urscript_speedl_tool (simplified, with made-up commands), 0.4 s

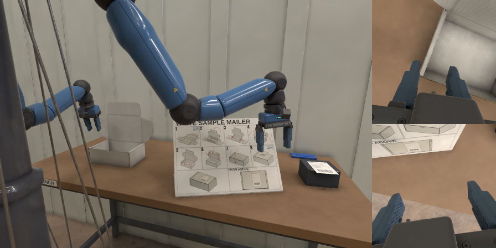R 312 249 737, 7 100 -1, 98 -7 19, 94. L -478 267 1096, 4 95 32, 99 0 -11, 40. Base. Camera 1296, 0 22 98, 100 1 0

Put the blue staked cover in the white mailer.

right: speedl(in_tool([0.000, 0.000, 0.000, 0.00, 0.00, 0.00]), a=5)
right: rq_move(0)
left: speedl(in_tool([0.000, 0.000, 0.000, 0.00, 0.00, 0.00]), a=5)
left: rq_move(147)
set_base([-0.065, -0.154, 0.211])
